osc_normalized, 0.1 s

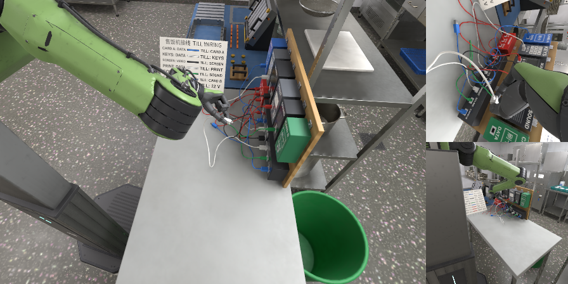R 293 -536 1059, -28 -74 -62, 96 -18 -23, 4, tips 15 34 124, 15 61 125, 6 45 63, -10 43 56. Base. Camera -241 -636 1628, 59 16 -79, 29 -96 2

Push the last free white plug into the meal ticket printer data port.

[0.096, -0.064, -0.003, -0.002, -0.017, 0.076, 1.00, 0.001, 0.016, -0.012, 0.003, -0.016, -0.010, 0.000, 0.000, 0.000, 0.000, 0.000, 0.000, 0.000, 0.000, 0.000]
